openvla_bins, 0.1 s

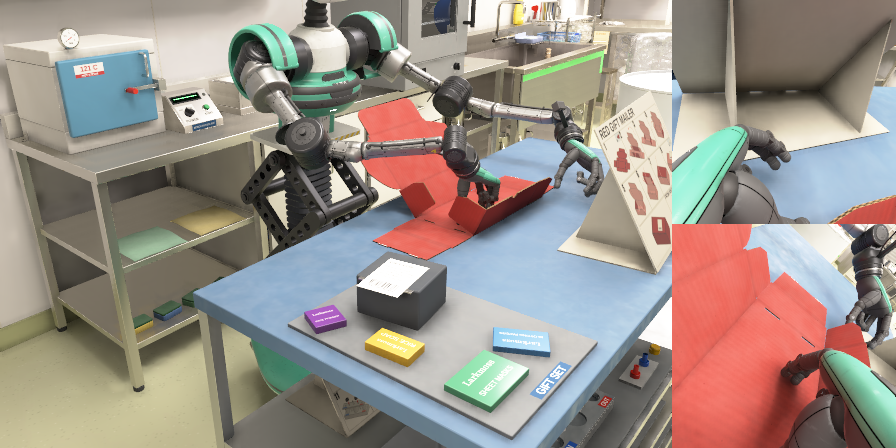R 325 -28 1459, 5 92 40, 71 -31 63, 91, tips 15 -7 124, 24 99 126, 7 97 124, -10 40 66, -21 39 59. L 588 -92 1528, -46 86 -22, -75 -24 62, 60, tips 15 -9 125, 24 -84 126, 6 -84 125, -10 -40 66, -21 -39 60. Base. Camera 1424, -3 -92 -39

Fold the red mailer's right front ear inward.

128 128 128 128 128 128 238 128 128 128 128 128 128 128 128 128 128 128 128 128 128 128 129 128 128 128 128 128 160 128 128 128 128 128 128 128 128 128 128 128 128 128 128 128 128 128 128
